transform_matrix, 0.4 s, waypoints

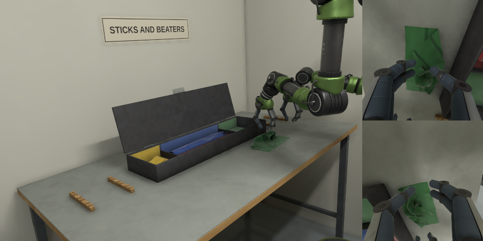R 413 -165 901, 0 4 -100, -100 10 1, 28, tips 0 -23 146, 12 22 146, -12 22 146. L 446 34 899, -3 0 -100, 100 9 -3, 28, tips 0 23 146, 12 -22 147, -12 -22 147. Base. Camera -291 1261 1295, 72 -65 -24, -68 -72 -8
right matrix: -0.099 -0.995 -0.004 0.413 -0.994 0.099 0.043 -0.165 -0.042 0.008 -0.999 0.901; gripper: 0.028; thumb: 0.000 -0.023 0.146; index: 0.012 0.022 0.146; middle: -0.012 0.022 0.146
left matrix: -0.087 0.996 -0.032 0.446 0.996 0.087 0.000 0.034 0.003 -0.032 -0.999 0.899; gripper: 0.028; thumb: 0.000 0.023 0.146; index: 0.012 -0.022 0.147; middle: -0.012 -0.022 0.147
base: 0.000 0.000 0.000

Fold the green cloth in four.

right matrix: 0.074 -0.997 -0.003 0.416 -0.997 -0.074 0.000 -0.112 0.000 0.003 -1.000 0.854; thumb: 0.000 -0.023 0.145
left matrix: -0.102 0.995 -0.002 0.397 0.995 0.102 0.001 0.092 0.001 -0.002 -1.000 0.854; middle: -0.012 -0.023 0.147
